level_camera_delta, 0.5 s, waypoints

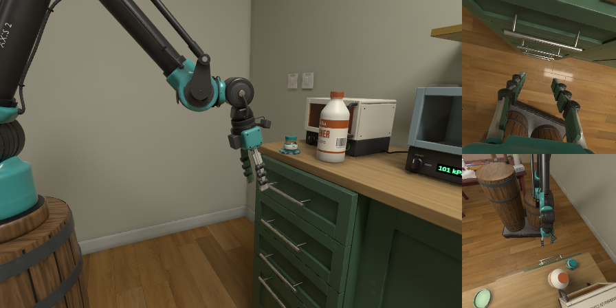R 74 253 686, 23 97 11, 44 0 -90, 57. Camera 349, 0 25 97, 100 -1 0

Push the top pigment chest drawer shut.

done
